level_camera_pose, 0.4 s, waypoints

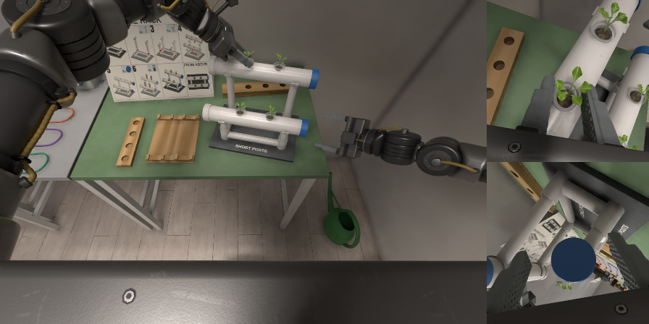R 249 537 440, -68 42 60, -14 72 -68, 80. L 13 399 604, 71 69 11, 14 1 -99, 28. Base. Head 0 59. Camera 664, 0 85 52, 100 0 0
R562634360432542560486572432080 L503600401571569511514501401028 B500500500 E500500

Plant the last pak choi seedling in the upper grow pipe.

L503600401571569511514501401038
